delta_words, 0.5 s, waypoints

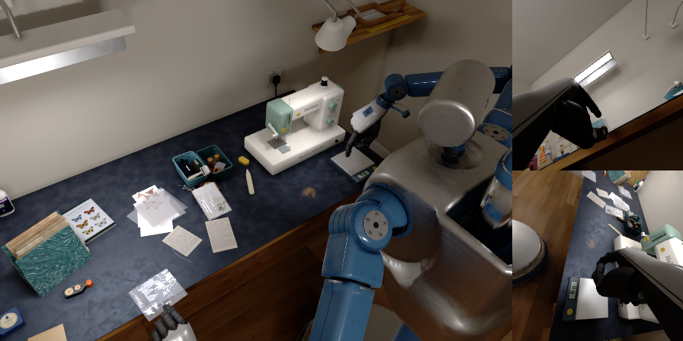R 493 1160 1332, 24 97 5, -96 25 -17, 0, tips 46 111 134, 41 156 172, 8 57 91, -14 53 84, -31 54 77. L -243 1296 647, -54 30 79, 20 95 -22, 12, tips 22 -42 176, 22 -89 177, 9 -61 104, -14 -57 93, -30 -55 84. Camera 1328, 2 70 71, 100 -3 0

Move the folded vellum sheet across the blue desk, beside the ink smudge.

R right 0t501500500i500499500m500500500r500500500l500500500 L right 8 down 26 near 4 tipaway 11 cw 9 tipleft 9 open 2t499501501i499498501m500499501r500500500l500500500
